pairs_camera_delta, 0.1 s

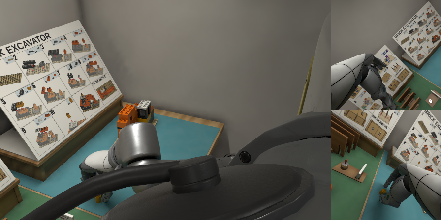R -168 208 746, -8 84 54, -84 -35 42, 14, tips 15 29 134, 17 71 136, 7 47 80, -11 43 71. L -341 -17 456, 1 87 50, 77 31 -55, 104, tips 9 10 133, 25 -112 135, 6 -113 135, -11 -113 131. Base. Camera 581, 0 -87 -50

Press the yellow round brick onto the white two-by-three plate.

R: position x=+0 y=+6 z=+4 rotation rx=+0.0 ry=+0.0 rz=+0.0 grip=-6 thumb thumb_x=+0 thumb_y=+4 thumb_z=+0 index index_x=+0 index_y=-6 index_z=+0 middle middle_x=+0 middle_y=+0 middle_z=+0 ring ring_x=+0 ring_y=+0 ring_z=+0 | L: position x=+0 y=+0 z=+0 | base forward=+0 left=+0 turn_left=+0.0
